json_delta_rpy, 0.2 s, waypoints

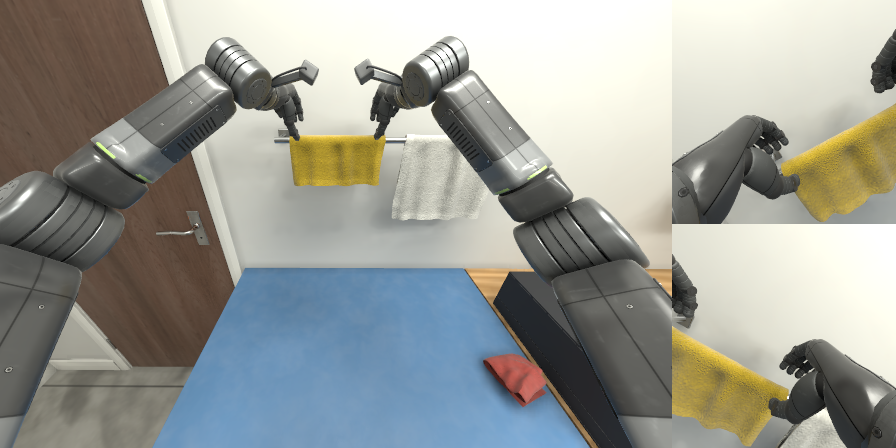R 691 -102 725, 56 17 -81, 82 0 57, 46, tips 15 17 124, 21 78 125, 4 78 125, -13 78 122, -28 80 109. L 692 95 723, 56 -18 -81, -82 0 -57, 47, tips 15 -16 124, 21 -78 125, 4 -78 125, -13 -79 122, -27 -80 109. Base. Head 0 30. Camera 90 0 799, 86 0 -51, 0 -100 0

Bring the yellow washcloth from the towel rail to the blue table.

{"right": {"position": {"x": 17.5, "y": -1.8, "z": -23.4}, "grip": 0.43, "thumb": {"thumb_x": 1.0, "thumb_y": 4.5, "thumb_z": 0.0}, "index": {"index_x": 0.0, "index_y": -2.0, "index_z": 0.0}, "middle": {"middle_x": 0.0, "middle_y": -1.5, "middle_z": 0.0}, "ring": {"ring_x": 0.0, "ring_y": -2.8, "ring_z": 0.0}, "little": {"little_x": 0.0, "little_y": -3.2, "little_z": 0.0}}, "left": {"position": {"x": 17.3, "y": -0.7, "z": -20.9}, "grip": 0.43, "thumb": {"thumb_x": 0.0, "thumb_y": -4.5, "thumb_z": -0.5}, "index": {"index_x": 0.0, "index_y": 2.0, "index_z": 0.0}, "middle": {"middle_x": 0.0, "middle_y": 0.1, "middle_z": 0.0}, "ring": {"ring_x": 0.0, "ring_y": 3.7, "ring_z": 0.0}, "little": {"little_x": 0.0, "little_y": 2.0, "little_z": 0.0}}, "head": {"pan": 0.1, "tilt": 0.0}}
